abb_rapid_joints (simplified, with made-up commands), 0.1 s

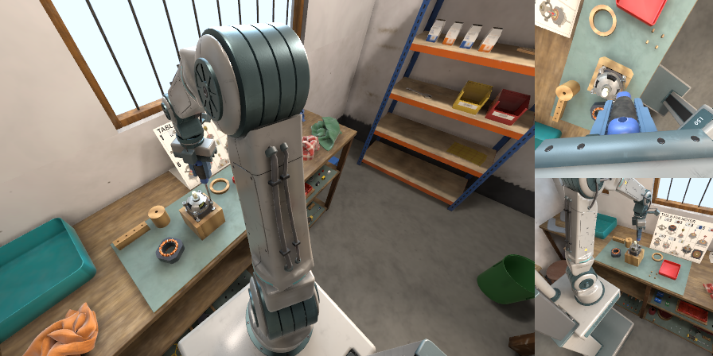R joints 22 12 18 112 -4 56 -131, 483 -46 296, 0 0 -100, -77 -63 0, 31. Torso joints 589. Base. Camera -15 100 781, 53 -43 -73, -63 -77 0
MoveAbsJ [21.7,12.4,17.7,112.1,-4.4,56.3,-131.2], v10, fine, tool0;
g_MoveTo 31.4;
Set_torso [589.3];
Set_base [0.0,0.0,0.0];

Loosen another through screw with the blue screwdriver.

MoveAbsJ [21.4,11.9,17.2,111.6,-4.1,57.3,-128.1], v40, fine, tool0;
g_MoveTo 0.2;
Set_base [0.1,0.0,0.0];
